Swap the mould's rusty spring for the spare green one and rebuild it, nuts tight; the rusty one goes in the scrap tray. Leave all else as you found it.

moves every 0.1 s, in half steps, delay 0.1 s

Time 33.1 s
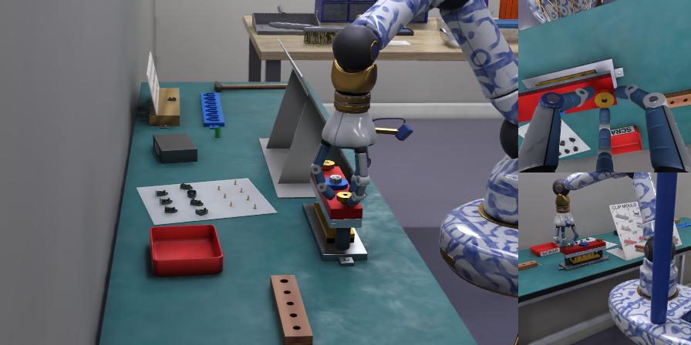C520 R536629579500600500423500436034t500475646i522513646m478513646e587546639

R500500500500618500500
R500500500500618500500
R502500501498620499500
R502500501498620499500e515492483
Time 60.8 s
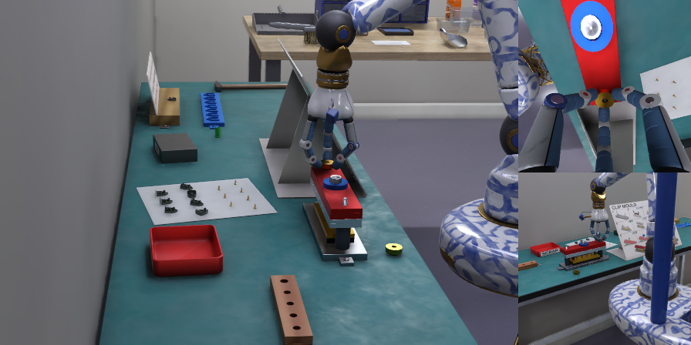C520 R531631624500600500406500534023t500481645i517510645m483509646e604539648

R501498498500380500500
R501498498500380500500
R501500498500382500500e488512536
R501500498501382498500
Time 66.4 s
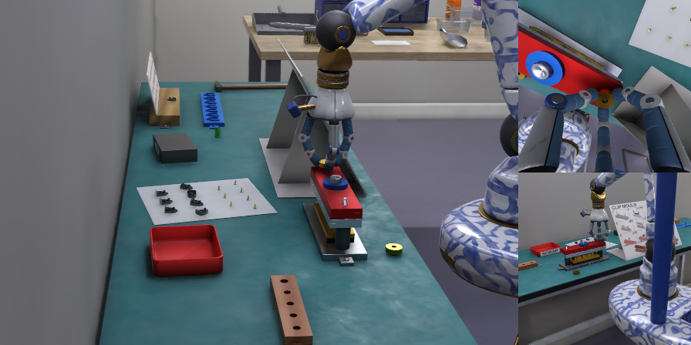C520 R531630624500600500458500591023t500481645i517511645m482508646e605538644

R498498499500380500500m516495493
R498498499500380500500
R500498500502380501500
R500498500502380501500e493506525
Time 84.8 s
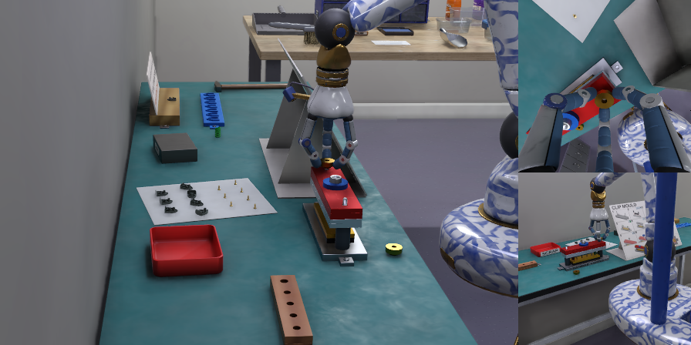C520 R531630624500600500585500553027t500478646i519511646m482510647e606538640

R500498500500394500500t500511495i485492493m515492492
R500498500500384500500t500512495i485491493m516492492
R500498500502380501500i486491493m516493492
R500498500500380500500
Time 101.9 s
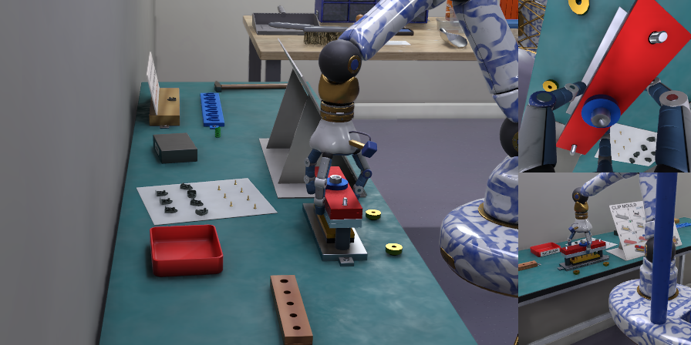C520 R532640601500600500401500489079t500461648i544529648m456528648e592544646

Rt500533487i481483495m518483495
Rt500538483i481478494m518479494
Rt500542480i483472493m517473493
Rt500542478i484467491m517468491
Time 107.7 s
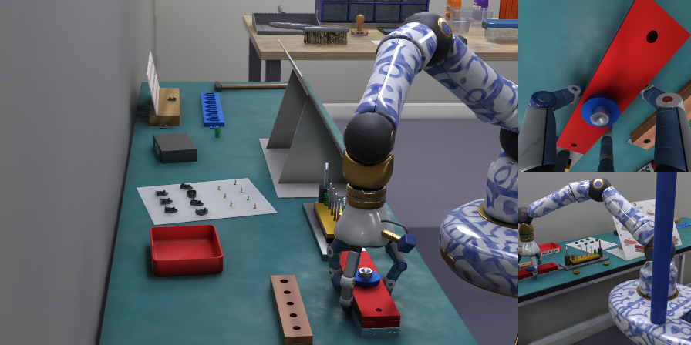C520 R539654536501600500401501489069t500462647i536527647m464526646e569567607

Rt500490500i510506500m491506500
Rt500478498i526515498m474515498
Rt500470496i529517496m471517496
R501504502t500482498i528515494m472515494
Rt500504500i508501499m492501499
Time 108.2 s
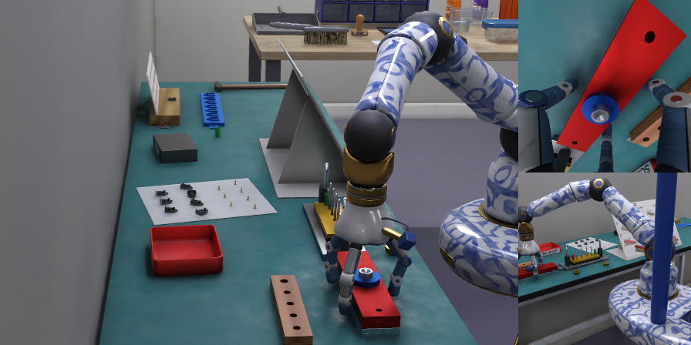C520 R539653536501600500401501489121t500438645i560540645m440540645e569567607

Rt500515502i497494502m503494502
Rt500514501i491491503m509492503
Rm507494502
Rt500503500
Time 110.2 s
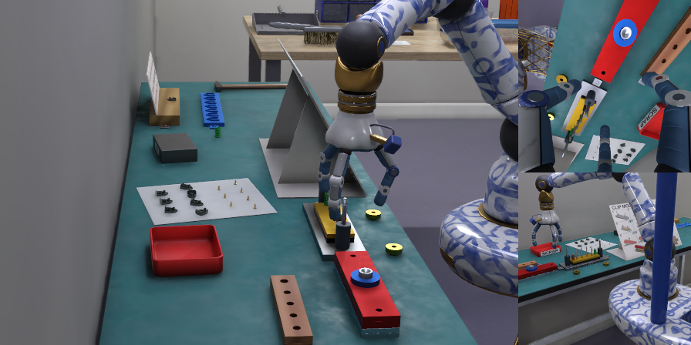C520 R534625570500600500400500495105t500453646i559534647m442534646e585547632

R486500596500504500500
R491500570502504501500
R494500546
R496500522
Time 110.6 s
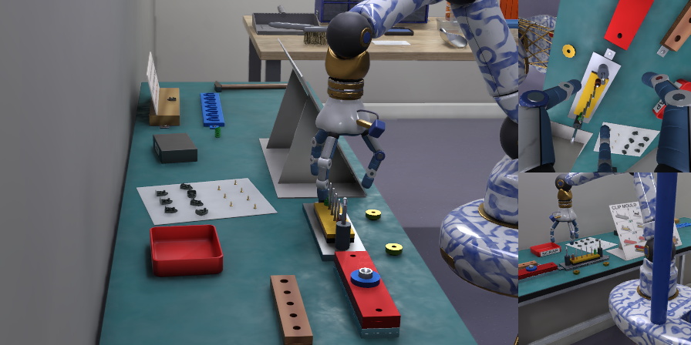C520 R533625585499600499400499498105t500453646i559534647m442534646e591543639

hold
hold
hold
R500500500t500509501i492495500m508495501
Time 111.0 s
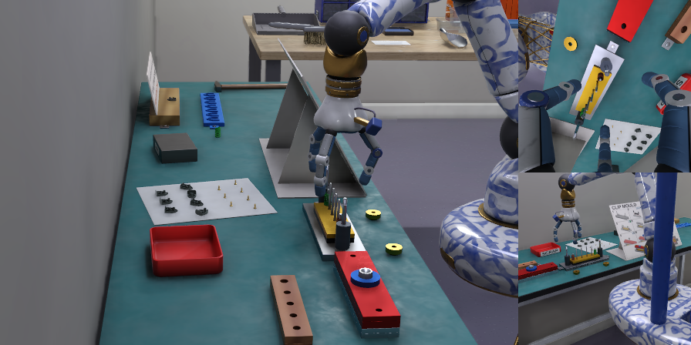C520 R532625586500600500400500498105t500453646i559534647m442534646e592543639

Rt500513500i473484500m527484500
Rt500511500i477487503m522487503
Ri482490504m517490504
Ri484491502m515491503
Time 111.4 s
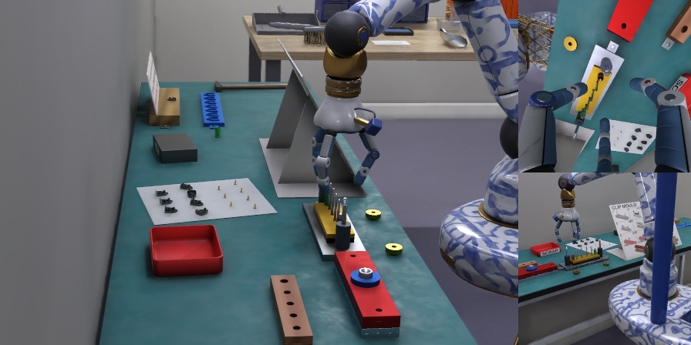C520 R532625586500600500400500498063t500466647i536521650m464521649e591543639

Ri481489499m517490500
Ri479488497m520488498
Ri482490496m519489496
Ri489494497
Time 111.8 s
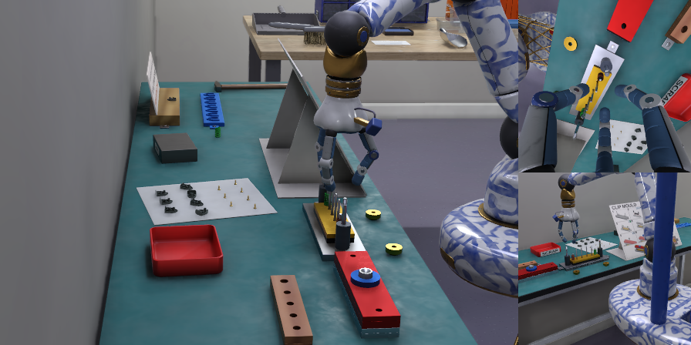C520 R532625586500600500400500498034t500466647i517510649m482511649e591543639

hold
hold
R500512500
R500528500
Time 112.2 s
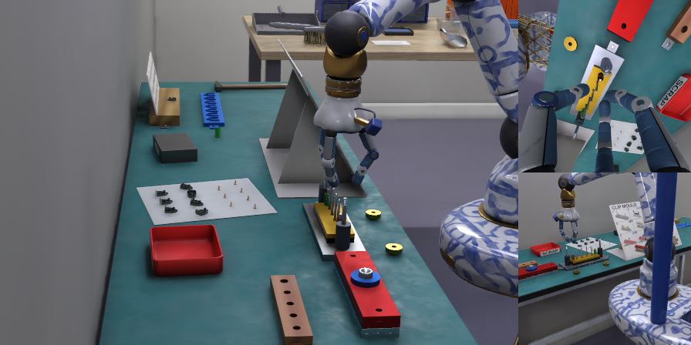C520 R532625586499600500400499498020t500466647i509505647m491505647e591543639

R500546500
R501558498
R501558498
R500552500e476514506
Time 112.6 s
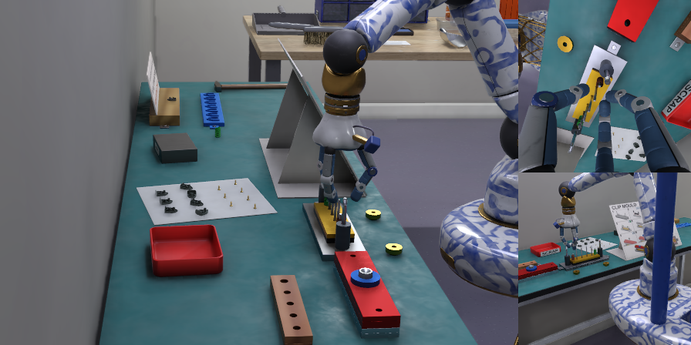C520 R532636586500600500400500498020t500466647i509505646m492505647e587546639

R499538502
R500524500
R506512500
R508506500
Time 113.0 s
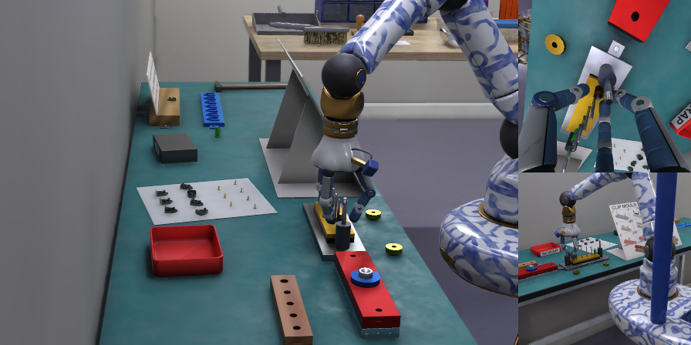C520 R533643586500600500400500498020t500466647i509505646m492505647e584547640

R506502502
hold
hold
hold
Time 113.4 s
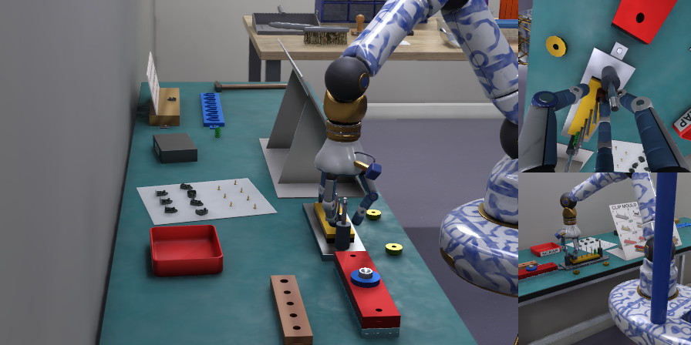C520 R533644586500600500400500498020t500466647i509505646m492505647e585547640

Rt500503502i498499500m502499500
hold
Rt500503502m501499500
Rt500505501m501499500
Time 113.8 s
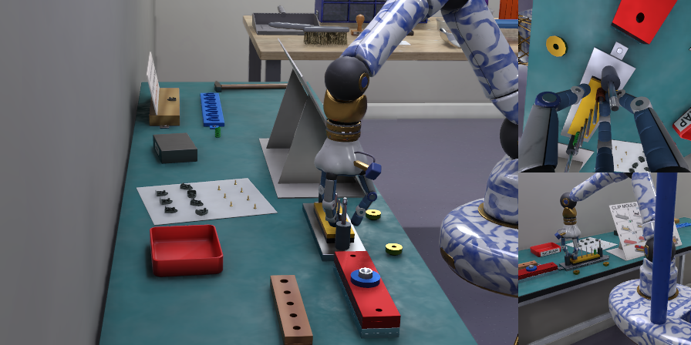C520 R533644586500600500400500498017t500469648i508505647m492505647e585547640

Rt500507500i498499500m502498499
Rt500508499i497498499
Rt500508498i496497499m503497498
Rt500508498
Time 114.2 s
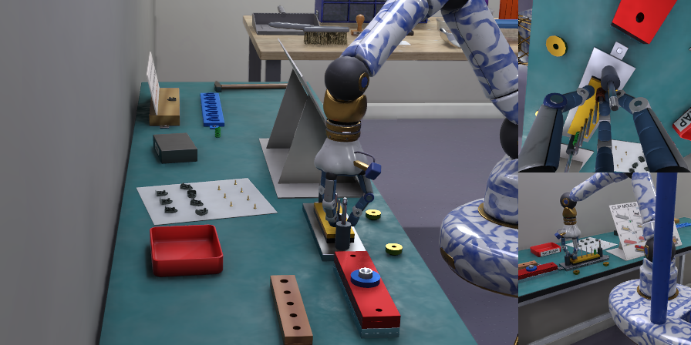C520 R533644586499600500400499498011t500476648i507504647m492504647e585547640

Rt500508498i496497498m504497497
Ri497498498
Rt500508498i499498498
Rt500509498i500499499m505497497
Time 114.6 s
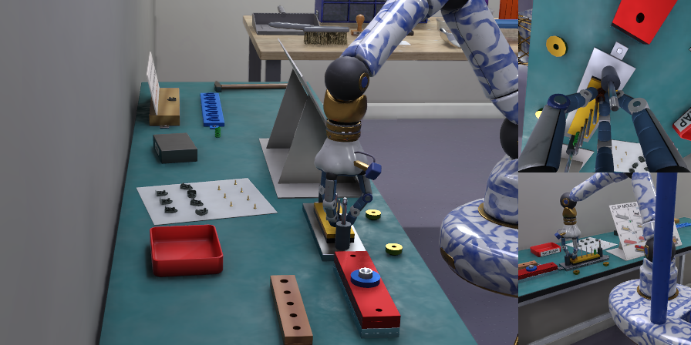C520 R533644586500600500400500498008t500480648i507504647m493504647e585547640

R500498500
R500490500
R500480500
R500462500
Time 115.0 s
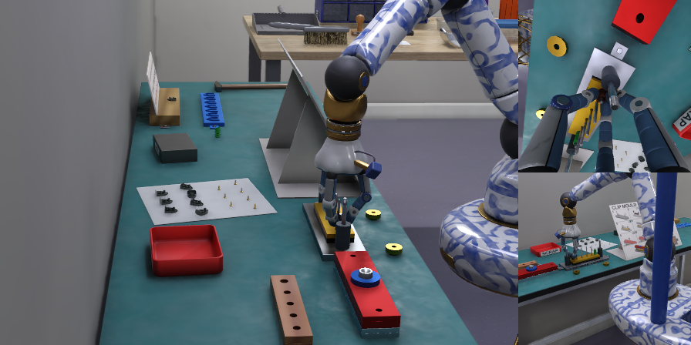C520 R533642586500600500400500498009t500482648i509505647m494506646e586546640

R500446500
R501432498
R501426498
R500438500
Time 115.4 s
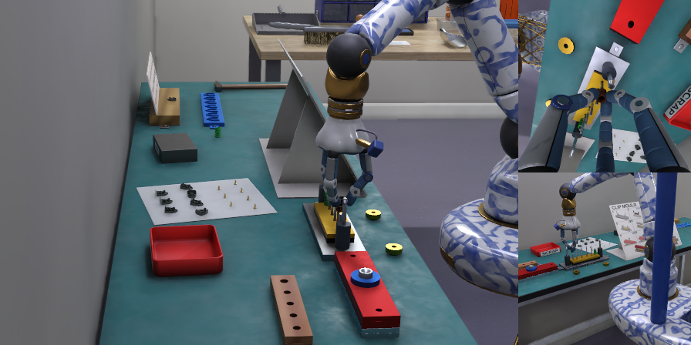C520 R533628586499600500400499498009t500482648i509505647m494506646e592543639

R502458501
R500480500
hold
hold
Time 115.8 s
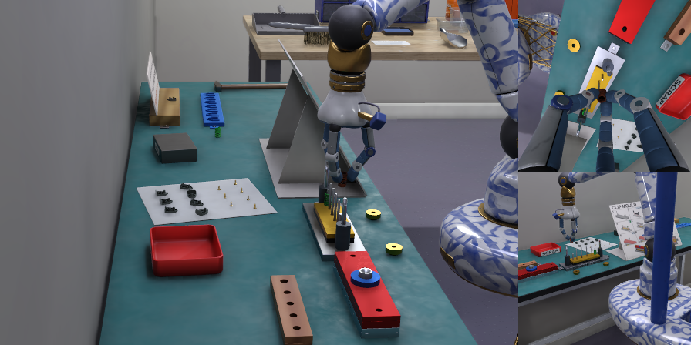C520 R534622586499600500400499498009t500482648i509505647m494506646e593542639

hold
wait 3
R500502500
hold
hold
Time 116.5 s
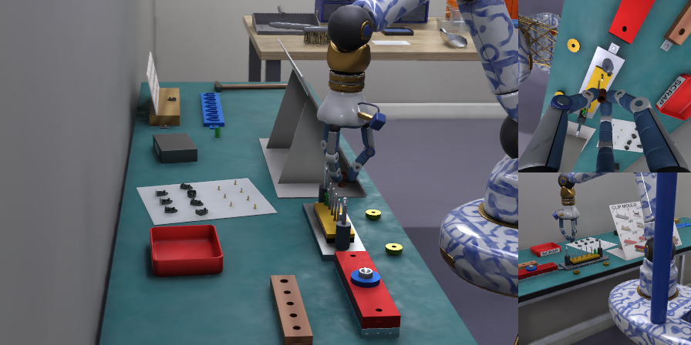C520 R533623586500600500400500498009t500482648i509505647m494506646e593542639

hold
R486498498499490502500
R469498494499480504500e469516508
R445502489498466506500
R426504484497452510500
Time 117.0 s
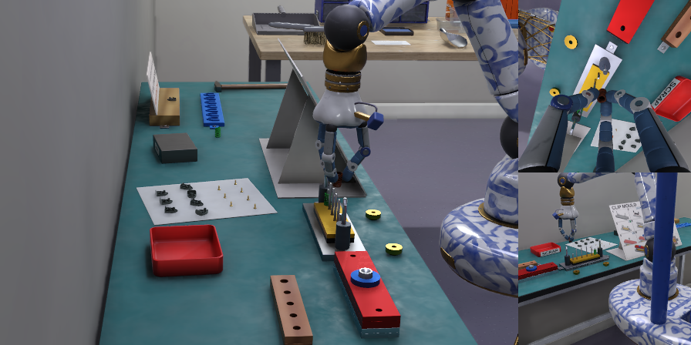C520 R529622585498600499401498487009t500482648i509505647m494506646e587546640

R414508481498444514500
R410514480500440516500
R408520479502440517500
R408526479502440517500
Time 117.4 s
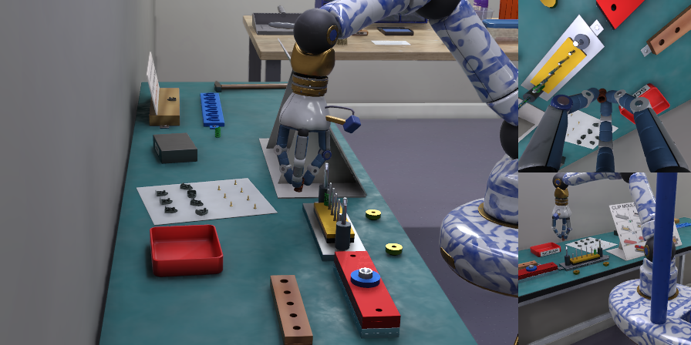C520 R507626580489599496419488443009t500482648i509505647m494506646e574556638

R410528480504440518500
R408528479505438518500e446562483
R408530479507440521500e450564478
R410530480507442521500e456564471
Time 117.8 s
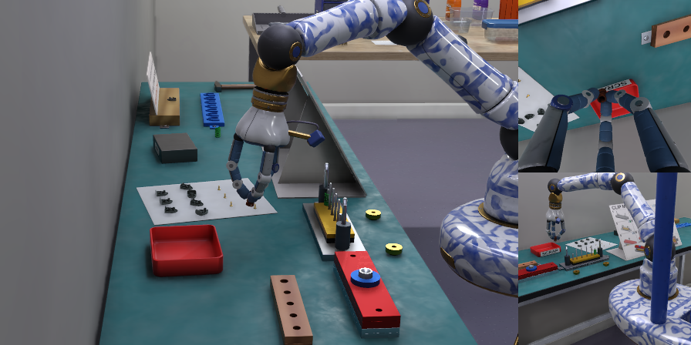C520 R490631577482598493449484416009t500482648i509505647m494506646e562569634

R416526479507444519500
R424526481508450517500
R447526488505470514500
R471522494502490507500
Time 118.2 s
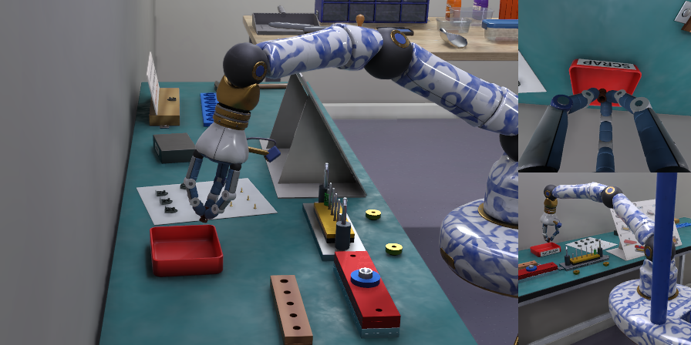C520 R472639572474596489487485402009t500482648i509505647m494506646e555582627

R488510497
hold
R500498500499500502500
hold
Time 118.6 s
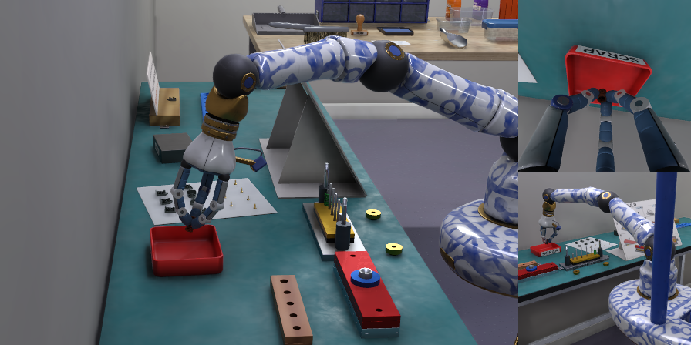C520 R470640572473596489488485402009t500482648i509505647m494506646e554583625

R500502500
R499514496
R500528492
R500538492
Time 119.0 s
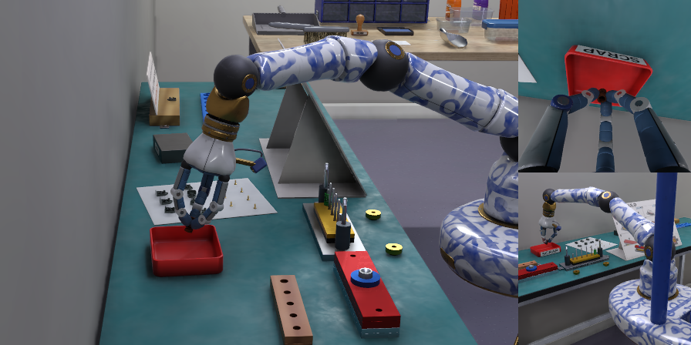C520 R470643571472596489488485402009t500482648i509505647m494506646e554584625

R501540496
R501532498
R500520500
hold
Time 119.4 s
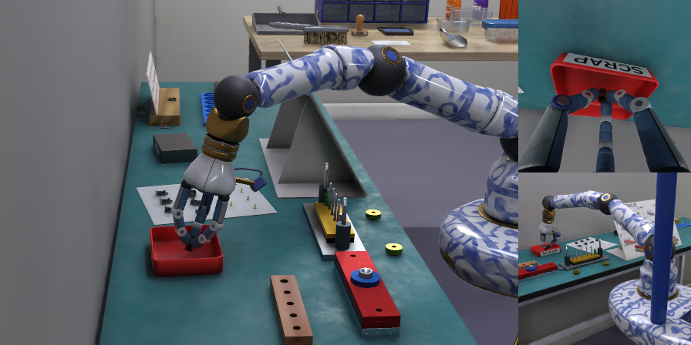C520 R470650570472595489488485402009t500482648i509505647m494506646e553586626

hold
R500500500
hold
Rt500496499i503501500m498501500
Rm497502500
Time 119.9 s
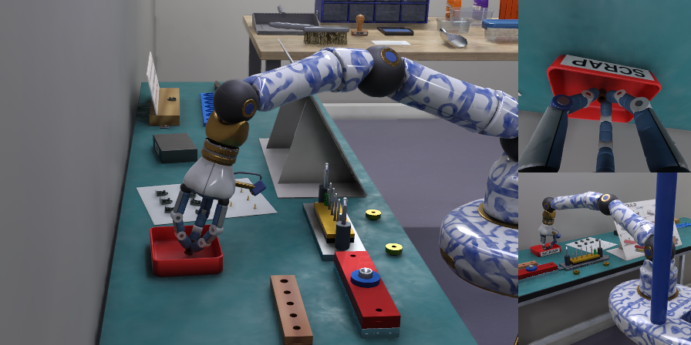C520 R470650570472595489488485402010t500481648i509506647m494507646e553586626

Rt500496499i504501500
Rt500496499i501500499
Rt500496499i499500499m499499500
Rt500495499m499498500
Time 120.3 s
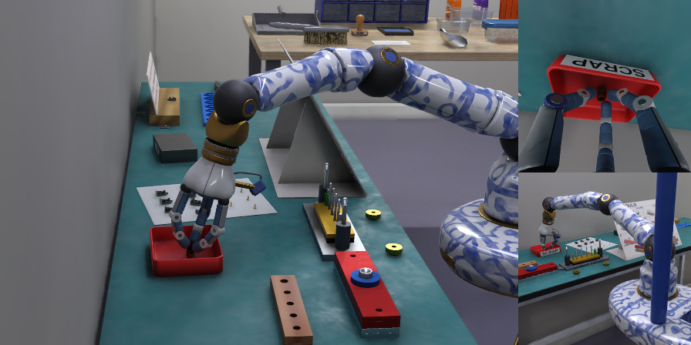C520 R470650570472595489488485402017t500475647i511506647m491508646e553586626

Rt500494500
Rt500493500
Rt500493500
Rt500496500
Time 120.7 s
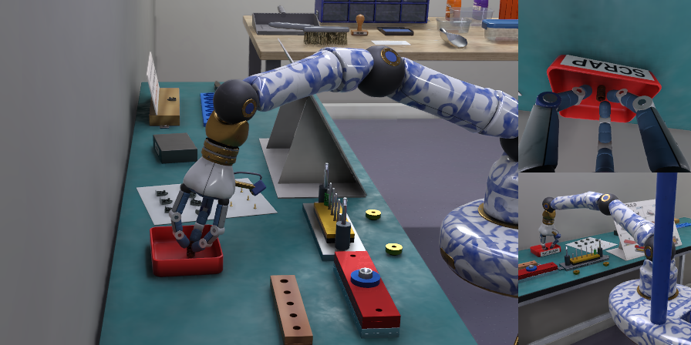C520 R470650570472595489488485402022t500467647i511506646m490506646e553586626

hold
hold
R501488498
R501470496
R504448501
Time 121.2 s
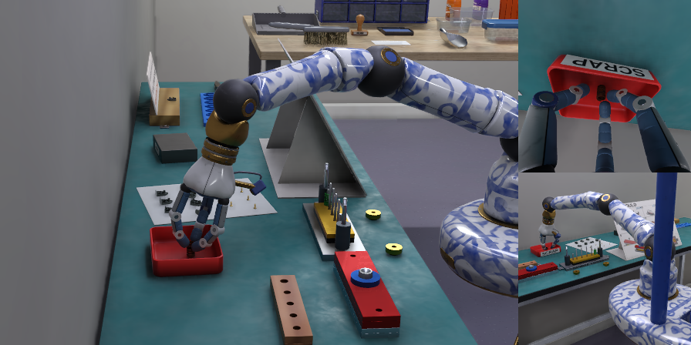C520 R470649570472595489488485402022t500466647i511506646m490506646e553585625

R508432515498504499500
R520436541496524493500
R534450567491546487500e518454555
R538464583490558485500
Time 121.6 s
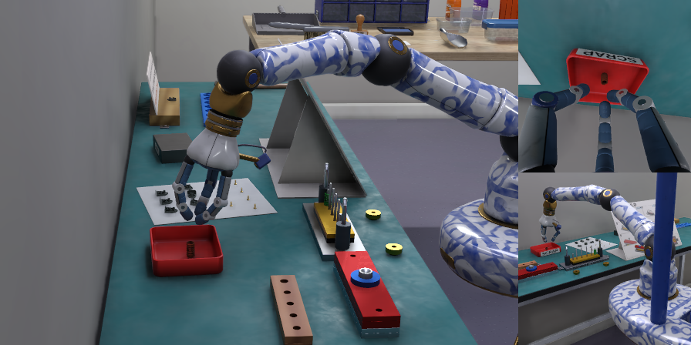C520 R473636576474596490475483405022t500466647i511506646m490506646e557577631

R537470591490560485500
R531478593490560485500
R524484596490560483500
R517490598492560483500
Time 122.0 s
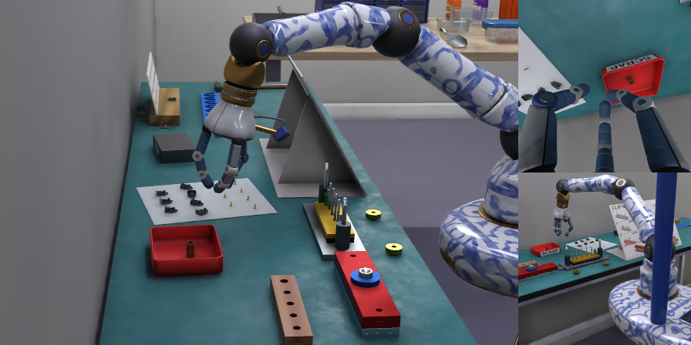C520 R481630596480598492435481427022t500466647i511506646m490506646e563567644

R512494601493560486500
R508496602495560486500e514492541
R506498601495560486500e507500535
R504500601497560487500e507502529
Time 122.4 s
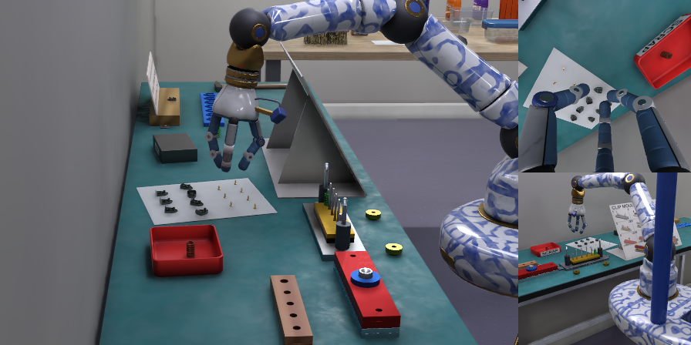C520 R484629617487599495408486464022t500466647i511506646m490506646e567565653

R504500601499560487500e506504524
R502500600499562487500e502506523
R502500598501560490500e501508521
R504500592503556490500e499510518
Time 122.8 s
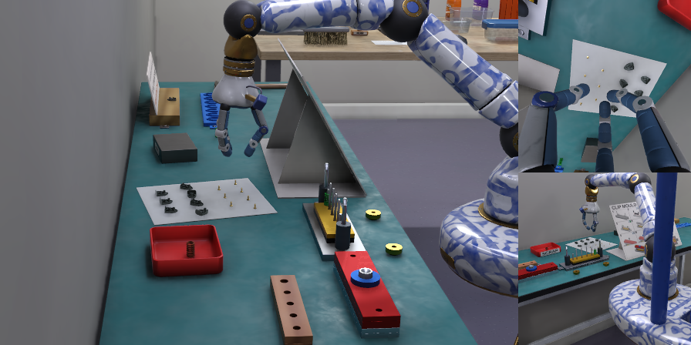C520 R485629639495600497401495510022t500466647i511506646m490506646e568566658

R504500584502550492500
R501500565502536494500
R501500542501520496500
R499500518
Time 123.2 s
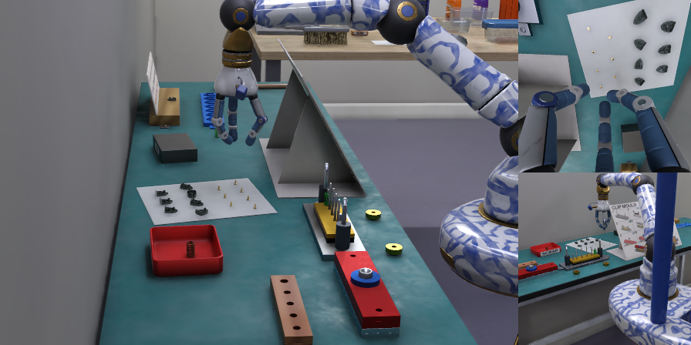C520 R485629656500600499409500542022t500466647i511506646m490506646e567568661

R500500506
R500500500502500501500
hold
hold
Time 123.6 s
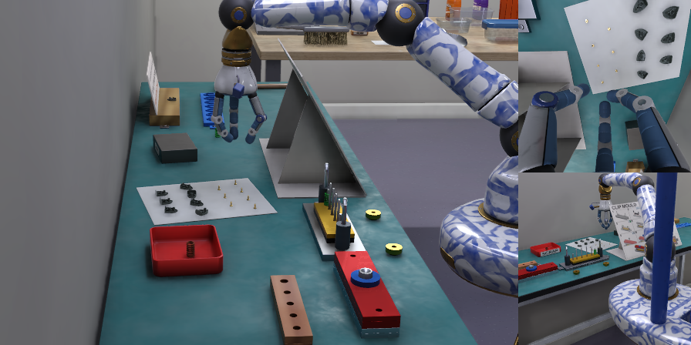C520 R485629657500600500409500542022t500466647i511506646m490506646e567568661

hold
B500496500
B499490500
B499482500
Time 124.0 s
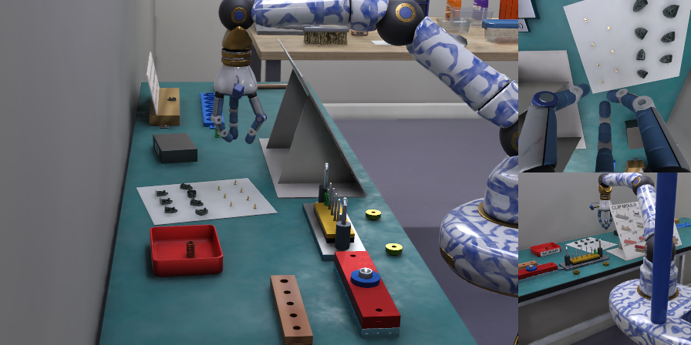C520 R485629659500600500409500542022t500466647i511506646m490506646e567568663

B498475500
B498468500
B497462500
B497457500
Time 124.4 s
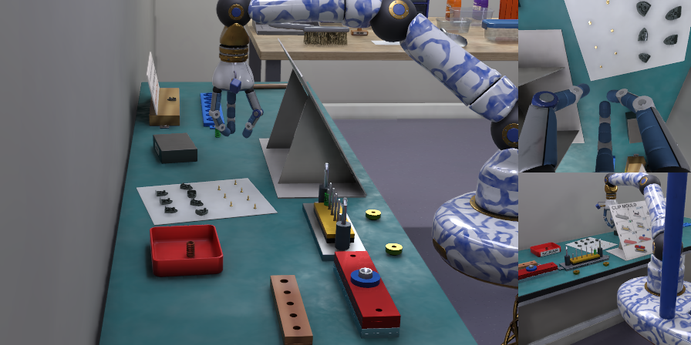C520 R483629672500600500409499542022t500466647i511506646m490506646e564568676

B497453500
B497449501
B497445501
B496444500
